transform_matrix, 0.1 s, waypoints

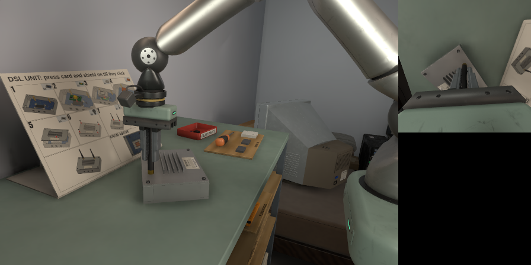R 568 164 94, 0 0 -100, 99 16 0, 13. Base. Camera 228 651 322, 39 -88 -28, -91 -42 4
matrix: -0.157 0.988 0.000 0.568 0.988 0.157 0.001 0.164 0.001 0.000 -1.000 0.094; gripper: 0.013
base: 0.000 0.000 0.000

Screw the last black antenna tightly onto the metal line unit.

matrix: 0.547 0.837 0.001 0.568 0.837 -0.547 0.002 0.164 0.002 0.000 -1.000 0.094; gripper: 0.000
base: 0.000 -0.001 0.000
